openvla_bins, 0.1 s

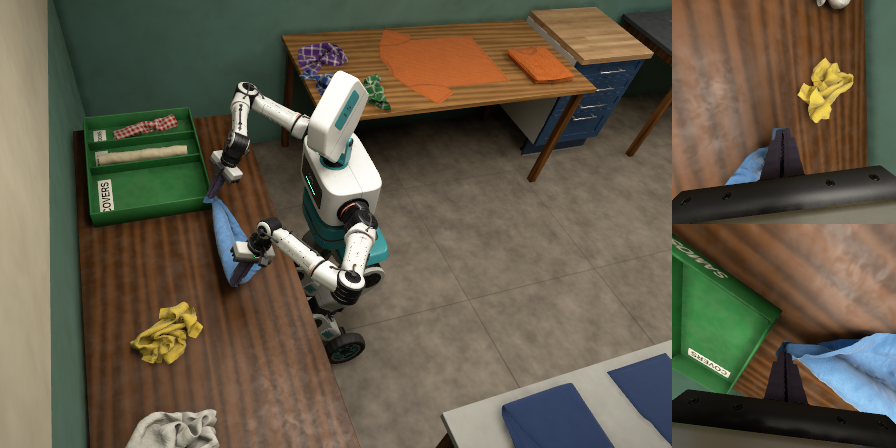R -469 -111 1989, -51 67 55, 65 71 -27, 1. L -332 187 1745, -51 67 54, -80 -12 -59, 2. Base. Camera 1606, 12 -66 -74

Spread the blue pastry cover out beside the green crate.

122 133 130 131 130 126 0 121 133 131 130 131 125 0 128 128 128
